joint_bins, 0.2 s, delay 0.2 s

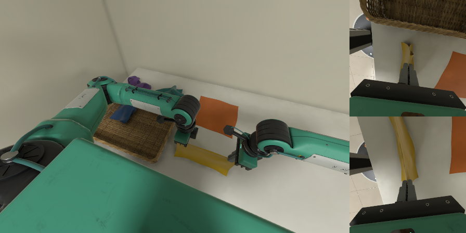R joints 78 45 -92 136 -104 80 1, 375 -115 120, 1 16 -99, 100 1 1, 2. L joints 68 34 -80 133 74 -97 6, 371 81 123, 0 -5 -100, 100 -1 0, 2. Torso joints 639. Base. Head 22 52. Camera 125 28 623, 57 23 -79, 38 -93 0

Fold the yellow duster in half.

131 131 131 133 132 131 129 0 130 125 131 131 131 126 134 10 128 128 128 128 128 128
